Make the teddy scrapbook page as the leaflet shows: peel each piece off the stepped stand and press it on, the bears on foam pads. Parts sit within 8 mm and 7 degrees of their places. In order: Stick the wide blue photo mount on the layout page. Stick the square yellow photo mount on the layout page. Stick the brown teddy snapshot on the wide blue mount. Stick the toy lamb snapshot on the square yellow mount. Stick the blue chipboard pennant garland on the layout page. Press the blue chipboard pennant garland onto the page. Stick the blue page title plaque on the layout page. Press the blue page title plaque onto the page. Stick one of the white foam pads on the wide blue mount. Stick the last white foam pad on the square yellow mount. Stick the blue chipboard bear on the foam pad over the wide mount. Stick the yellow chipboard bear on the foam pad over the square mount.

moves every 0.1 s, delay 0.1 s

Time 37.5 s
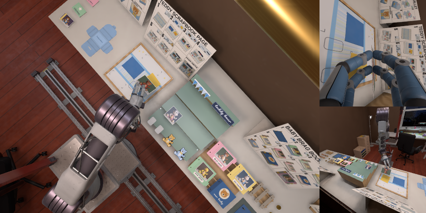C586 R463770302513548587544419538000t518494646i518507646m482506647r482493646e463646254

R471512544499500501500
R472512544499500501500
R472513543
R473514540499501501500
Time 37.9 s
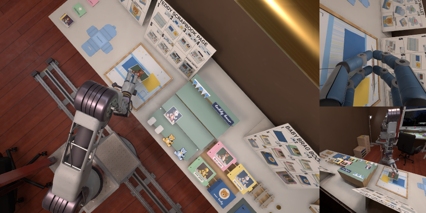C586 R449776323513549586546420539000t518494646i518507646m482506647r482493646e441651268

R478517533
R485521523
R492522513
R497518505
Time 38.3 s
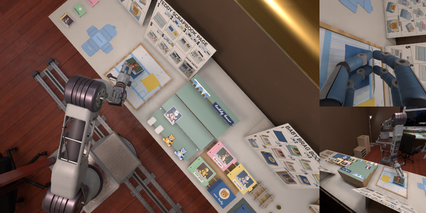C586 R443783334513550586547421539000t518494646i518507646m482506647r482493646e433657273

R499512500
hold
R500501500
hold
